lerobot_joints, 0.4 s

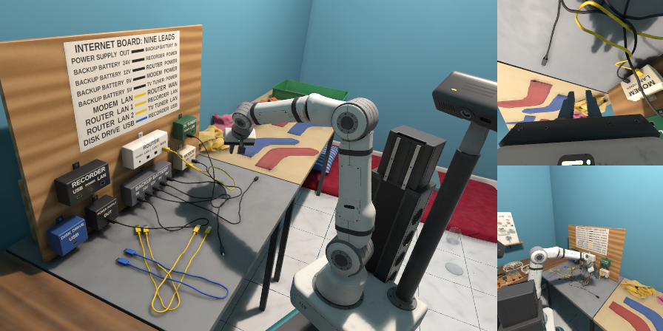R joints 80 7 104 -29 46 56, 81 -543 902, -27 -47 -84, 87 -50 1, 21. Torso joints 225. Base. Camera 833 341 1457, -61 -64 -47, -76 64 10
{"j1.pos": 79.7, "j2.pos": 7.0, "j3.pos": 104.1, "j4.pos": -28.7, "j5.pos": 46.2, "j6.pos": 56.4, "grip.pos": 19, "t1.pos": 225.3, "forward.pos": 0.0, "left.pos": 0.0, "turn_left.pos": 0.0}

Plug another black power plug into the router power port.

{"j1.pos": 80.7, "j2.pos": 10.3, "j3.pos": 110.5, "j4.pos": -39.5, "j5.pos": 53.7, "j6.pos": 92.5, "grip.pos": 19, "t1.pos": 225.3, "forward.pos": 0.0, "left.pos": 0.0, "turn_left.pos": 0.0}
